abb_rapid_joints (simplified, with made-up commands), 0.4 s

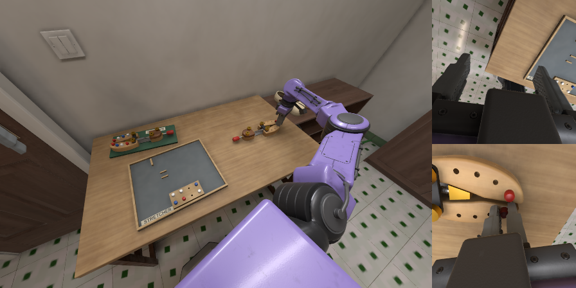R joints 122 86 46 55 -52 -98 -10, 378 -738 47, 0 0 -100, 12 -99 0, 13. L joints 142 9 18 57 16 -107 43, 600 240 317, 0 0 -100, 0 -100 0, 94. Torso joints 640. Base. Head -39 49. Camera 111 -49 593, 51 -42 -75, -63 -78 0
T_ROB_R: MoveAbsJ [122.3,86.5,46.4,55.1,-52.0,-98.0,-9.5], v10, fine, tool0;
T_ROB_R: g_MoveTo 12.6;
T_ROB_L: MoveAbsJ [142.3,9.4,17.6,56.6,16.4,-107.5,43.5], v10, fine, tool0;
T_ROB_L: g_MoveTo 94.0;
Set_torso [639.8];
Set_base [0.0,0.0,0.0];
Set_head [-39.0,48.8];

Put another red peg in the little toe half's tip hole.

T_ROB_R: MoveAbsJ [122.1,86.5,46.3,55.1,-52.0,-97.8,-9.7], v10, fine, tool0;
T_ROB_R: g_MoveTo 27.6;
Set_base [0.0,0.1,0.0];
